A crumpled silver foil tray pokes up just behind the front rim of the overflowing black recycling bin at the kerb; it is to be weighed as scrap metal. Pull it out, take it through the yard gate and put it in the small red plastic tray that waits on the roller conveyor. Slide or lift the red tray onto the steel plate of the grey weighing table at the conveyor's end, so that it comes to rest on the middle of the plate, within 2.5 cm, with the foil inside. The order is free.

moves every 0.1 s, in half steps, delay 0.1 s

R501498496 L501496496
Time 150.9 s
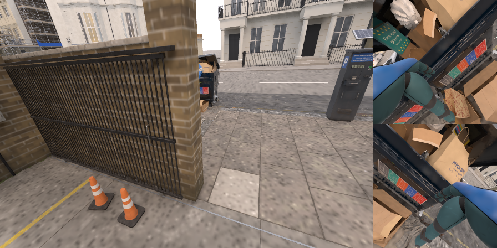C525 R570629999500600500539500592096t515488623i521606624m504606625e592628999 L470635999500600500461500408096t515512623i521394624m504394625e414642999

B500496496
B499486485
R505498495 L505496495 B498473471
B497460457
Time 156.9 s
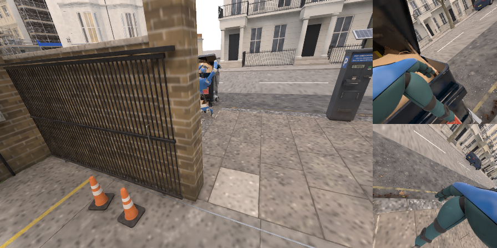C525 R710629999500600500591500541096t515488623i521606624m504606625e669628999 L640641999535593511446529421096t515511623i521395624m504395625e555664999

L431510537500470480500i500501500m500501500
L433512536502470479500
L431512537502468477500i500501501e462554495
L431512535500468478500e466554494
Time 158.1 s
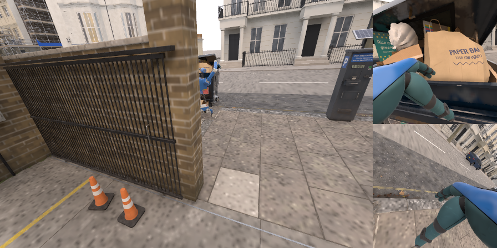C525 R710629999500600500591500541096t515488623i521606624m504606625e669628999 L599650999557569545525538411096t515509624i521398625m504397625e533695999

L433512536502468477500t500499500
L435512534500468478500e487534486
L435512536500468478500i500501500m500501500
L436512538502468477500
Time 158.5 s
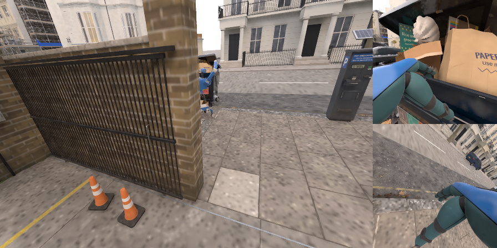C525 R709628999500600500591500541096t515488623i521606624m504606625e669628999 L586653999555559558550533420095t515508624i521398625m504398625e529702999

L436514540502468477500
L439514546502468477500
L445512555502468477500e502510500
L451512566502470477500
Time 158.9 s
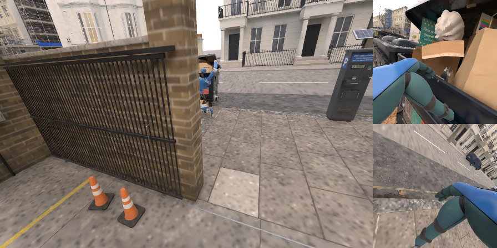C525 R710629999500600500591500541096t515488623i521606624m504606625e669628999 L574655999550551570569525432094t515508624i521399625m504398625e526706999

L459512577500470478500
L462512584500468480500
L465512586502468479500
L470510579503472481500e520476521
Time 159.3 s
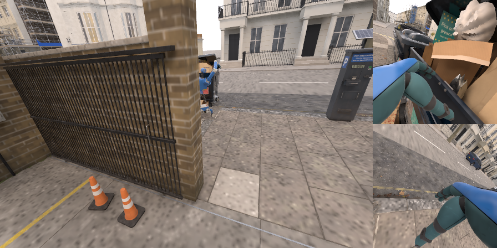C525 R710629999500600500591500541096t515488623i521606624m504606625e669628999 L565658999541544580585512449094t515508624i521399625m504398625e528705999

L474508570503476483500e525476524
L479504553502482487500
L486502533501488492500
L492498514501494496500
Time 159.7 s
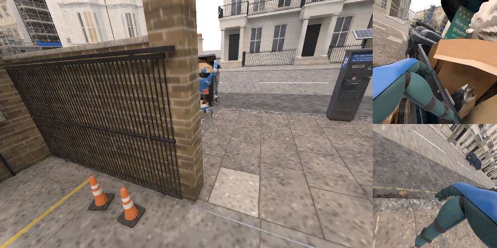C525 R710629999500600500591500541096t515488623i521606624m504606625e669628999 L558661999531538587594501466094t515508624i521399625m504398625e532700999

hold
hold
hold
hold
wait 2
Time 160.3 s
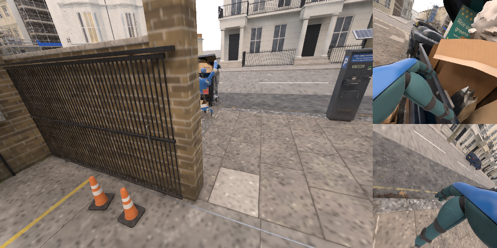C525 R710629999500600500591500541096t515488623i521606624m504606625e669628999 L558661999530537588594501467094t515508624i521399625m504398625e532699999

L499494494
L499492494
hold
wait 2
L503498504
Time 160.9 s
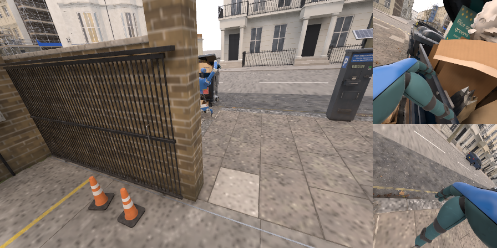C525 R710629999500600500591500541096t515488623i521606624m504606625e669628999 L558660999530538588594501467094t515508624i521399625m504398625e533699999

L507500515
L514504534
L521508551500498498500
L528508564
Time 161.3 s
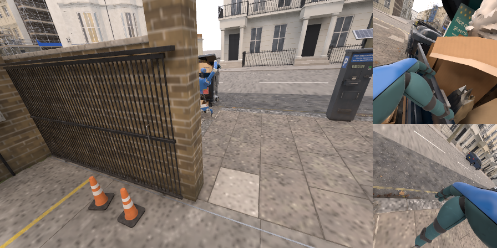C525 R710629999500600500591500541096t515488623i521606624m504606625e669628999 L560661999530538588594500467094t515508624i521399625m504398625e534697999

L531510568
L528512564
L525512560
L522512555
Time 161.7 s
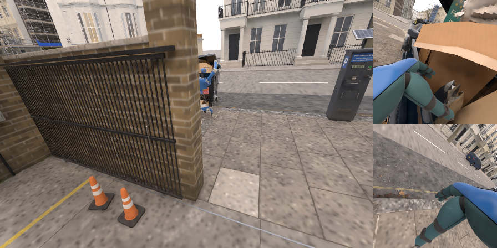C525 R710629999500600500591500541096t515488623i521606624m504606625e669628999 L566664999530538588595500468094t515508624i521399625m504398625e541687999

L519512547t500493500i500506500m500505500
L513514538
L510510531t500494500i500505500m500505500
L506506523t500494500i500505500m500505500
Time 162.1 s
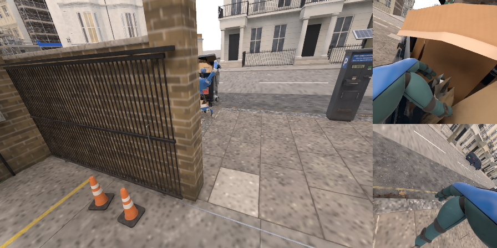C525 R710629999500600500591500541096t515488623i521606624m504606625e669628999 L570668999530537588595500468083t516502624i521405625m504403625e549678999

L504502513t499493500i500506500m500505500
L503500504t500494500i500505500m500505500
Lt500494500i500505500m500505500
Lt500494500i500506500m500505500
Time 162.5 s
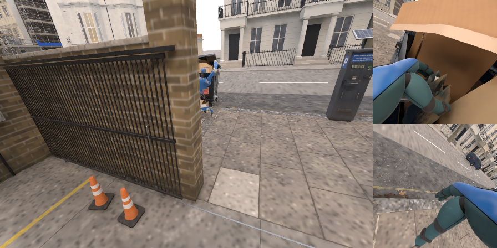C525 R710629999500600500591500541096t515488623i521606624m504606625e669628999 L571669999530537588595500468070t515495624i521411625m504409625e553674999

Lt500495500m500505500
Lt500495500i500505500m500505500
Lt500495500i500505500m500505500
Li500505500m500505500
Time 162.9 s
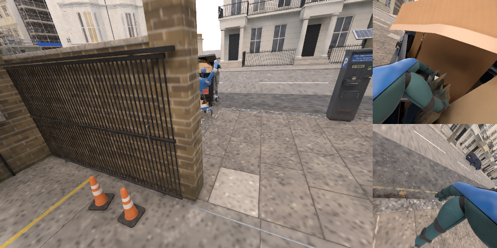C525 R710629999500600500591500541096t515488623i521606624m504606625e669628999 L571669999530537588595500468059t515490624i521416625m504414625e553674999

L497496496t500501500i500505500m499500500
Li500505500m500499500
Lt500497500i500501500m500501500
Lt500489500i500503500m500504500
Lt501483498i500507499m500506499
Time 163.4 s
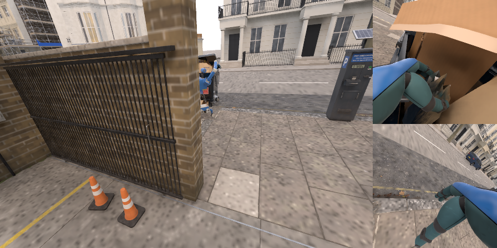C525 R710629999500600500591500541096t515488623i521606624m504606625e669628999 L571669999530537588595500468056t515490624i521422625m504416625e553674999

Lt501483498i500509499
Lt501483498i500511499m500507499
hold
L499494496502500502500t500484498
L497492494507500503500
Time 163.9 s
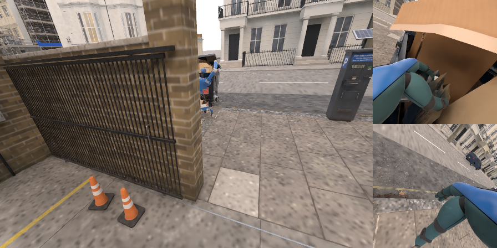C525 R710629999500600500591500541096t515488623i521606624m504606625e669628999 L571669999530537588595500468052t516487624i521422626m504417625e553673999

L497486492516498507500
L494480489525496512500
L496474487531496515500
L501472482533494516500e481510493
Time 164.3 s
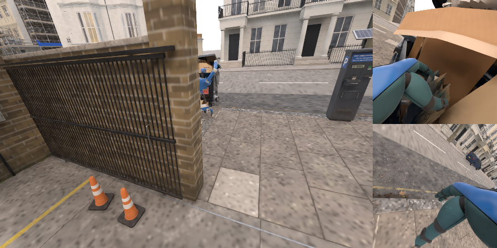C525 R710629999500600500591500541096t515488623i521606624m504606625e669628999 L570667999526528592595510470052t515487624i521422626m504417625e550676999

L508472476535494516500
L515470471537494516500
L520466464535494514500
L525462457533494514500
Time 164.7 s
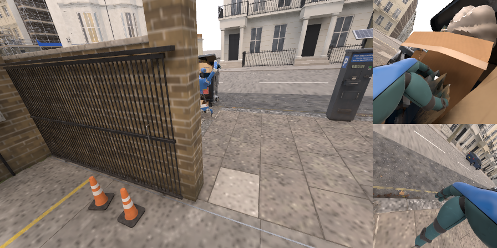C525 R710629999500600500591500541096t515488623i521606624m504606625e669628999 L572661999520507598594527479052t515487624i521422626m504417625e546679999

L526456451531494513500
L526450444529494513500
L532442439524494510500
L535436435520496509500
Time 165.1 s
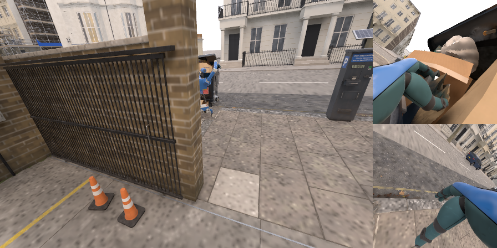C525 R710629999500600500591500541096t515488623i521606624m504606625e669628999 L578651999516488598591540490052t515487624i521422626m504417625e544680999

L536434428514500508500
L534436421510506508500
L531442413502512512500
L528450408495520517500e455538476
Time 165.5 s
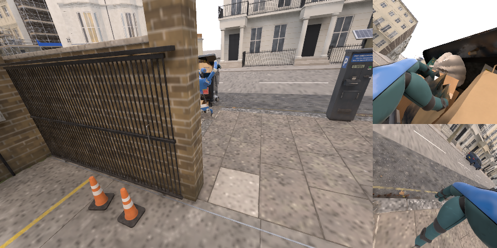C525 R710629999500600500591500541096t515488623i521606624m504606625e669628999 L585640999517481597589545493052t515487624i521422626m504417625e541681999

L527458402492526522500e452546472
L526464400490528524500e456544471
L531474405490530524500
L537488414490530524500
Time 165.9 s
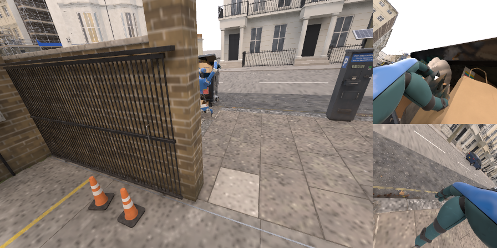C525 R709628999500600500591500541096t515488623i521606624m504606625e669628999 L592632999537491592578557474052t515487624i521422626m504417625e532690999

L543502423490530524500
L548512426488530525500
L548518430488530525500
L549520432488530525500
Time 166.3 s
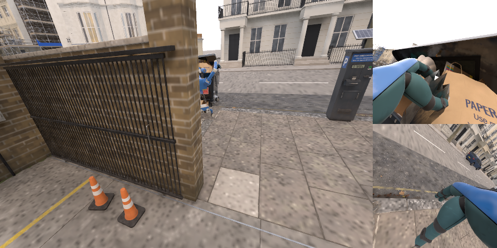C525 R710629999500600500591500541096t515488623i521606624m504606625e669628999 L603634999556507582559566454052t515487624i521422626m504417625e526694999

L549518432488530523500e490506492
L551518432488530523500
L551518434488530523500
L549518434488530525500
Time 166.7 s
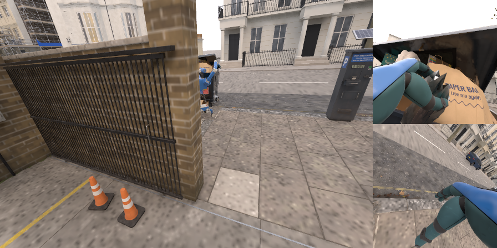C525 R710629999500600500591500541096t515488623i521606624m504606625e669628999 L614639999570524568537569438052t515487624i521422626m504417625e523695999

L551518432488530525500
L552518430488530525500e505490507
L553518431488530523500e510490512
L553518433488530523500e515486516
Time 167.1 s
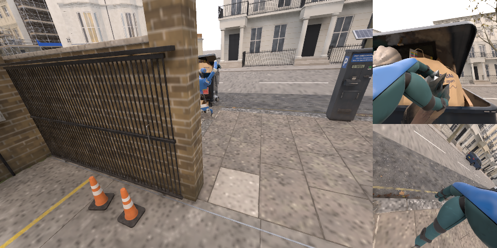C525 R710629999500600500591500541096t515488623i521606624m504606625e669628999 L625644999576542549510568427052t515487624i521422626m504417625e523692999

L553518433488530525500
L553520433488530525500
L553518433488530525500
L555518431488530525500t502483498i499510498m501506499
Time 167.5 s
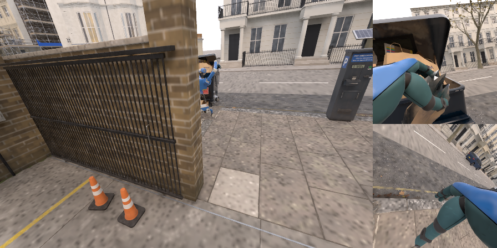C525 R710629999500600500591500541096t515488623i521606624m504606625e669628999 L636650999576558529483560422052t515487624i521422626m504417625e527688999

L555518433488530523500
L555520433488530523500
L553520433488528525500
L555520433488530525500
